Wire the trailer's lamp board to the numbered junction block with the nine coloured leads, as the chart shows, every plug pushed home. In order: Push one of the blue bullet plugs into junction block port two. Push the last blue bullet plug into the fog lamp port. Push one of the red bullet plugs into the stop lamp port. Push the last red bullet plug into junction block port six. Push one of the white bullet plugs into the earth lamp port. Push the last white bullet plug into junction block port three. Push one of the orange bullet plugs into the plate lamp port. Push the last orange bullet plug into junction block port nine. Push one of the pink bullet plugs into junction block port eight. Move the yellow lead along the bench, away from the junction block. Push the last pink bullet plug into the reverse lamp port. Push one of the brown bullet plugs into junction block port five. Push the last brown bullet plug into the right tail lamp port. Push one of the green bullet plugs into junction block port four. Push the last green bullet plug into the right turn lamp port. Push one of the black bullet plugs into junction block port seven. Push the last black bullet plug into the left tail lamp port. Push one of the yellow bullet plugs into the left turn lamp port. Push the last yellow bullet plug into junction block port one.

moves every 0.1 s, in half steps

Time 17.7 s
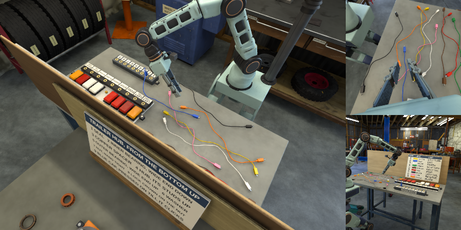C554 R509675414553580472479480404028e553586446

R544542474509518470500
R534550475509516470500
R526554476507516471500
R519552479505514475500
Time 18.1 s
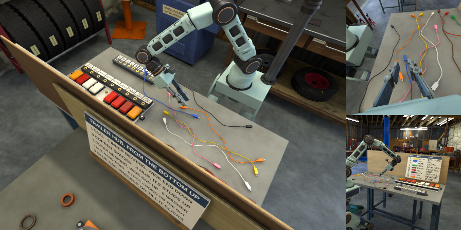C554 R517685408566568469464493407028e545592442

R516542484503510481500
R511532488503508488500
R507520493
hold
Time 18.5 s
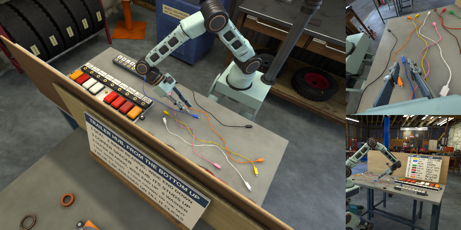C554 R520693405572562467458500409028e539597440

hold
hold
R511508495
R521518490
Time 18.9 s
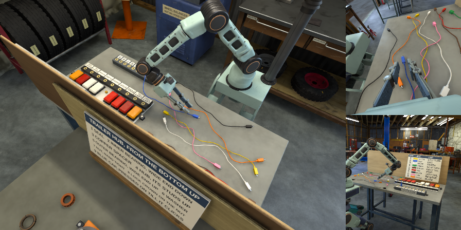C554 R521694405571562467458500409028e540597440

R527522489
R526522491
R523520491500502500500
R520516492
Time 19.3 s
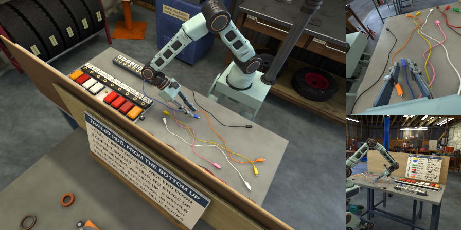C554 R527698402571562466458500409028e541597439

R515512496
R511508495
R504506498
hold
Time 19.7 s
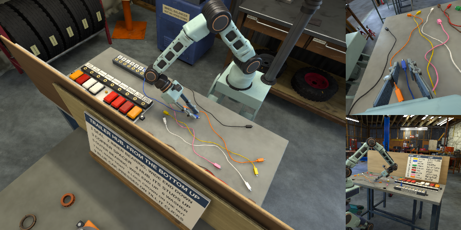C554 R529701401571562466457500410028e541596438

R500500500
hold
R500500500500500500472
hold
hold
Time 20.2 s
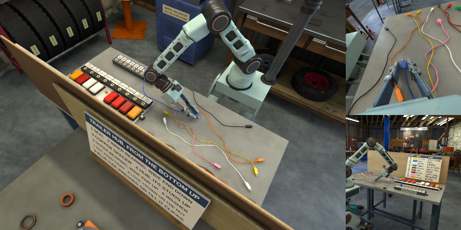C554 R529701401571562466457500410021e541596438

hold
hold
hold
hold
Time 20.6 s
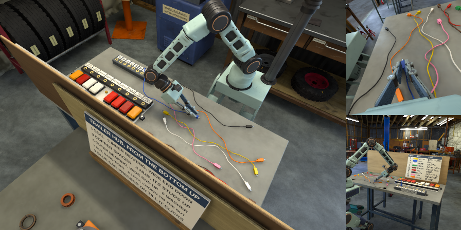C554 R529701402571562466457500410011e541596438

hold
R494480501499498502500
R491460503497494508500
R487444505496488517500
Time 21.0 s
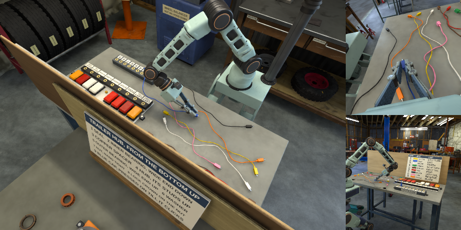C554 R528696402570563467459497409011e543594439

R484438506494484523500
R478432507493482529500
R473432511491480530500
R466436515491480530500
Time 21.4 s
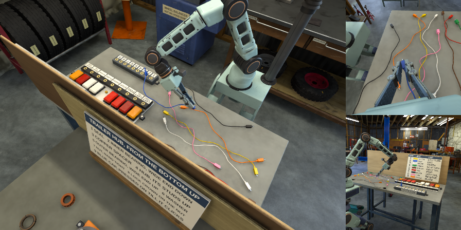C554 R523682404559576472474485405011e555585443

R457446517493480529500
R448456520493480529500
R443464524491480530500
R440472527491480530500
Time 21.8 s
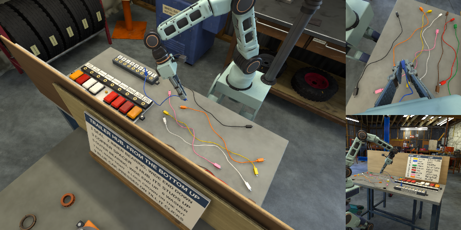C554 R512671408544586475493475403011e561582446

R439478526493480532500
R436484527493480532500
R438488528491482530500
R437490530491480530500
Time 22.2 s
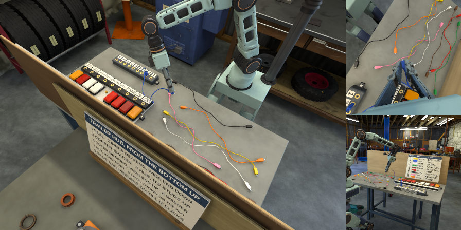C554 R498667414527593475514470406011e563581449

R437490530493480532500
R435494528493482532500
R435496528492480533500
R437498530490480532500
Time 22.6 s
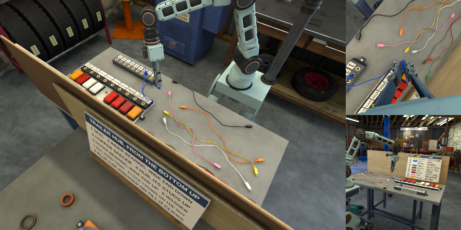C554 R484666421509596472536471411011e563581451

R437498530490480532500
R435500528493482532500
R435502528493482532500
R435506528493480532500
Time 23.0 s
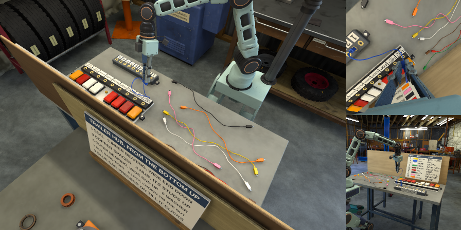C554 R470666427491594466555476420011e562581454

R435508528492480533500
R436514527490480532500
R438522523491482530500
R442534521493482532500
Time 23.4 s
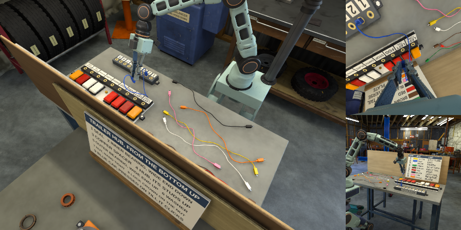C554 R455669433475587457571486431011e557583459

R452546514493480532500
R467556506493484529500
R478560500493488522500
R489550495497492512500
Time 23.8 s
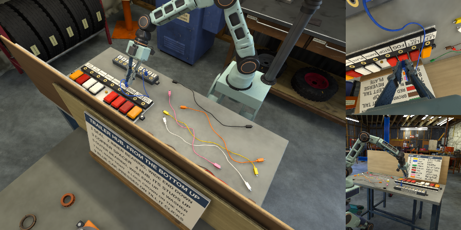C554 R447680435464578449580498440011e551587464

R492542494
R495522497
hold
hold
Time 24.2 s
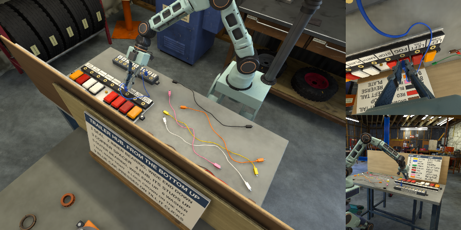C554 R446686434463577448581500442011e548589465

hold
hold
R500504500
R500508500
R500510500
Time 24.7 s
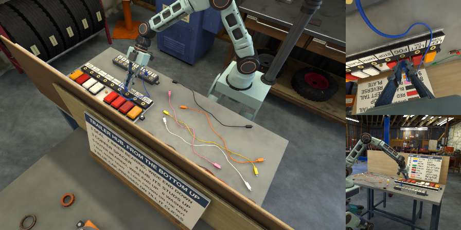C554 R446687434463577448581500442011e548589465

R502512501501500498500
R503512499
R501510498
R500510500
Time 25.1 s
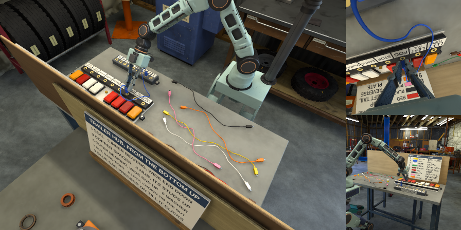C554 R446689434464578449581500442011e547589465

R500512500
R500512500
R502516501499502497500
R503520499
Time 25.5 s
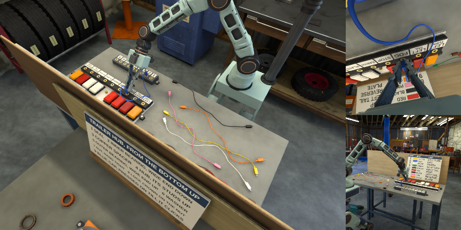C554 R446690434463577448581499441011e546590466

R504522501503500495500
R504526501
R504530501503500492500
R506534502
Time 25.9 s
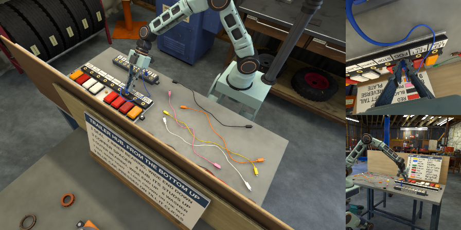C554 R446691434463577448581499441011e546590466

R506538502504498491500
R509544501
R509548501507500490500
R495502497500500500500
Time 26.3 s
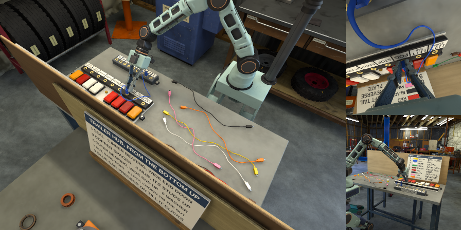C554 R446691435463577447581498441011e545591467

hold
R495500497
hold
hold
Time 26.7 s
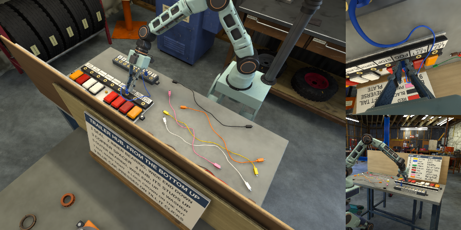C554 R446691435464577447581498441011e545591467

hold
R495498497
R495494497
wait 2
R495496497
R495500497
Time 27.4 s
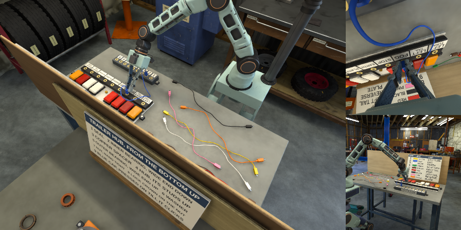C554 R446691435464577448581498441011e545590466

R497506498499502502500
R497510498500502500500
R498516496499500497500
R499520497
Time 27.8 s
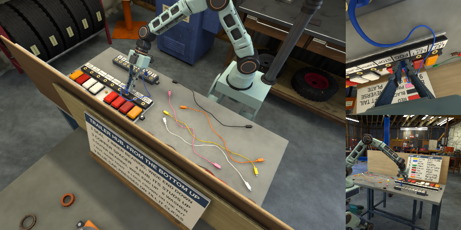C554 R446691435464577447581497441011e545591467

R499526497501500496500
R501530498
R502536497503500495500
R504540498504500493500
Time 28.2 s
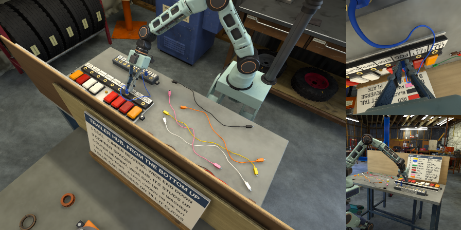C554 R446691435464576446581497441011e544591467

R504544498504500491500
R504550498505500489500
R507554497
R494504498500500500500
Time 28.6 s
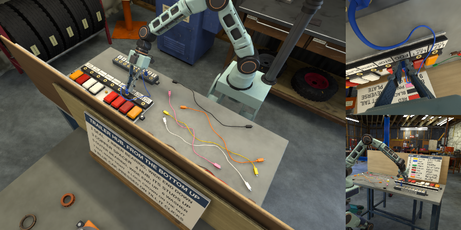C554 R446692435464576446581496441011e544591468

R494502498
hold
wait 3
R496500499
R496496499
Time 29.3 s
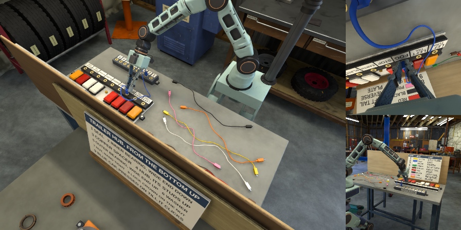C554 R446692435465576446581496441011e544591468

hold
hold
R497498498502500501500
R497504498504500501500
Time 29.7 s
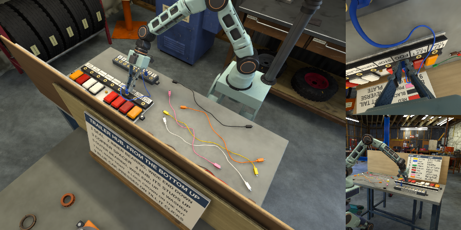C554 R446692435465577446581496442011e544591467

R497508498506502499500
R498514499507502497500
R499520497507500497500
R501526498508500496500
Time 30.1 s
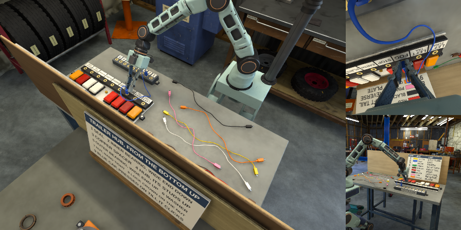C554 R446692435465579449581498441011e545591465

R501532498508500496500
R503536499506500494500
R503540499506500494500
R504542501507500493500
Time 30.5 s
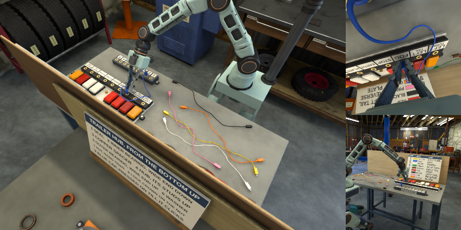C554 R446692435464579450581499441011e545590465

R504542501
R504542501
hold
R503542502
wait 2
R500522500503500495500
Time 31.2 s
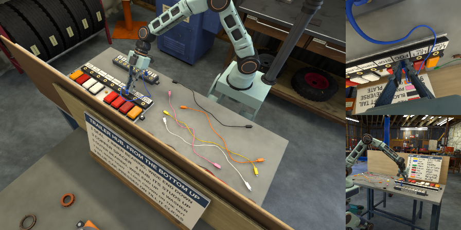C554 R446692434464579451581500441011e545591465

R496506499501500498500
R494502498500500500500
R494500498
hold
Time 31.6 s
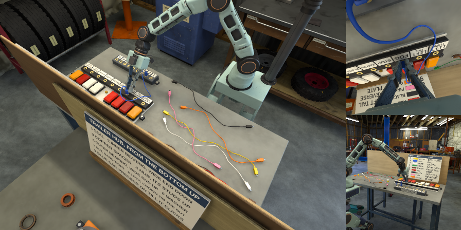C554 R446692434465580451581499441011e545590465

hold
R500500500500500500500
hold
hold
hold
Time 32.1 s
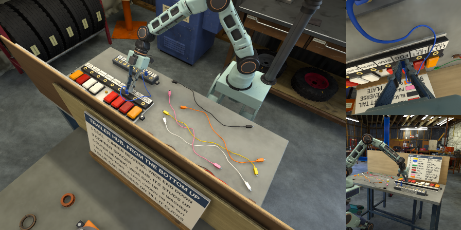C554 R446692434465580451581499441011e545590465

R498500499500500500516
hold
hold
R500502500
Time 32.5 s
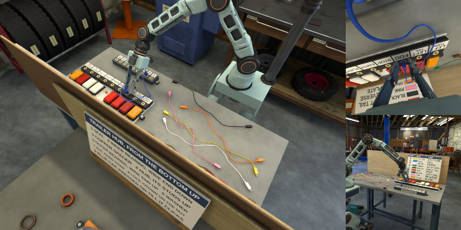C554 R446692434465580451581499441028e545590465

hold
hold
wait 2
R504480508499500502500
R509456516501500503500
